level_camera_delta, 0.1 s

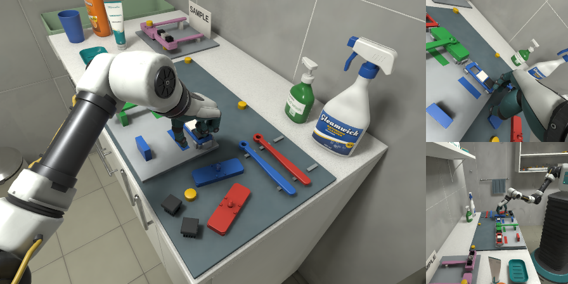R -27 403 412, 0 100 1, 67 0 74, 37, tips 15 21 124, 24 73 125, 6 73 125, -10 40 66, -21 39 60. Base. Camera 485, 3 71 70, 100 -4 0

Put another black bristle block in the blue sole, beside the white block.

R503500433500475501501t500499500i500500500m500501500l500500500 B500500500
